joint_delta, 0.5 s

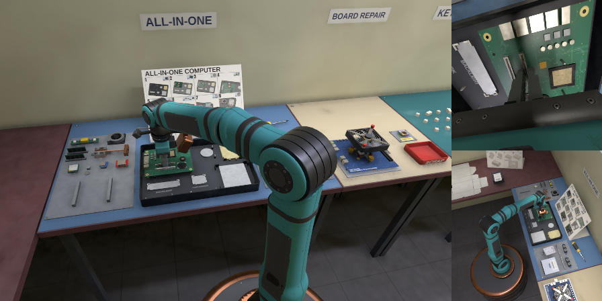R joints -38 0 110 0 69 120, 518 361 34, 0 0 -100, 99 14 0, 7. Camera -293 213 786, 75 -8 -65, -7 -100 3

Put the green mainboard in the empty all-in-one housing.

R500501506500492500493
